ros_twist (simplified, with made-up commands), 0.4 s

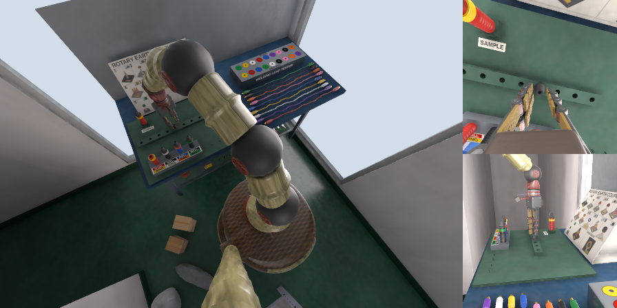R 666 174 933, 0 0 -100, 27 -96 0, 31. Camera 33 165 1736, 36 -20 -91, -48 -88 1

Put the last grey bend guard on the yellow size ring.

twist: {linear: {x: 0.002, y: 0.000, z: -0.029}, angular: {x: 0.00, y: 0.00, z: 0.00}}
gripper: {position: 0.031}
